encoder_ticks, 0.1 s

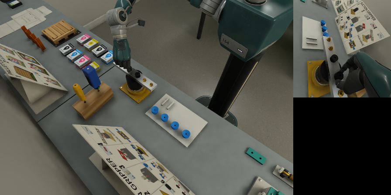R joints 123 69 -129 106 -57 49 138, 496 -234 150, 0 0 -100, 46 89 0, 10, tips 15 29 124, 15 63 126, 7 45 62, -10 42 56, -22 41 51. Torso joints 640. Base. Camera 731 334 765, -28 -50 -82, -83 56 -6
3448,2838,575,3250,1398,2606,3618,10,15,29,124,15,63,126,7,45,62,-10,42,56,-22,41,51,640,0,0,2048

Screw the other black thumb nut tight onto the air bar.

3391,2835,641,3223,1426,2656,3532,0,14,30,124,15,63,126,7,45,63,-10,43,56,-21,41,51,641,0,0,2048
